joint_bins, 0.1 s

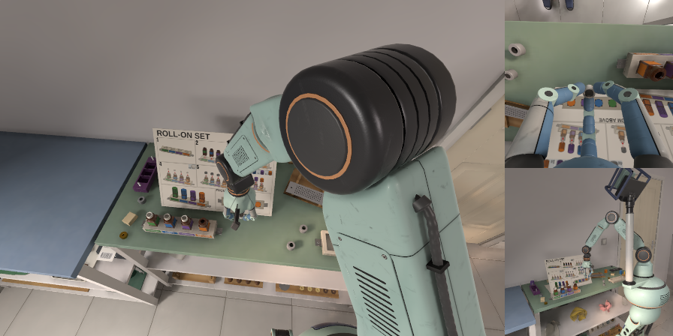R joints -38 33 111 -5 33 -19, 360 288 916, -1 -1 -100, 47 88 -1, 15, tips 0 -15 147, 14 8 147, -14 8 147. Torso joints 316. Base. Camera 43 218 1562, 62 7 -78, 11 -99 0

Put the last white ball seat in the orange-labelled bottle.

119 132 117 126 137 139 1 128 128 128 128 128 128 128 128 128 128 128 128 128
